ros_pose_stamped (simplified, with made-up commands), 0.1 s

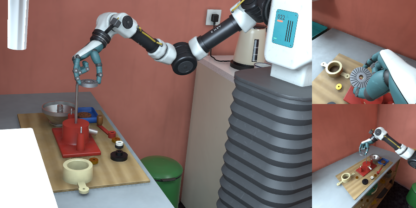R 577 -347 258, 7 45 -89, 99 -14 0, 32, tips 16 13 125, 16 77 125, 6 45 63, -10 43 56, -22 42 51. Base. Camera 1273 969 714, -56 -76 -33, -82 57 8
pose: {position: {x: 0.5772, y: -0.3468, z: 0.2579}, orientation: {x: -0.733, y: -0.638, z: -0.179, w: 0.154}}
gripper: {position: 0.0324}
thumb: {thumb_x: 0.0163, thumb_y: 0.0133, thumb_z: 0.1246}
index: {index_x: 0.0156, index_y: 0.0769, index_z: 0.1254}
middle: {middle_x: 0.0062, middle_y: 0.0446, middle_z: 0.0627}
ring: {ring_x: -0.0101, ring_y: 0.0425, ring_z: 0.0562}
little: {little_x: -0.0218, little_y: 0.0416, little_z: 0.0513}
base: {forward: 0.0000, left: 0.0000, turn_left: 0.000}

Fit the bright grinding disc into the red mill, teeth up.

pose: {position: {x: 0.5810, y: -0.3915, z: 0.2728}, orientation: {x: -0.738, y: -0.632, z: -0.180, w: 0.153}}
gripper: {position: 0.0170}
thumb: {thumb_x: 0.0179, thumb_y: 0.0352, thumb_z: 0.1214}
index: {index_x: 0.0172, index_y: 0.0556, index_z: 0.1212}
ring: {ring_x: -0.0106, ring_y: 0.0421, ring_z: 0.0565}
little: {little_x: -0.0211, little_y: 0.0407, little_z: 0.0521}
base: {forward: 0.0001, left: 0.0000, turn_left: 0.000}
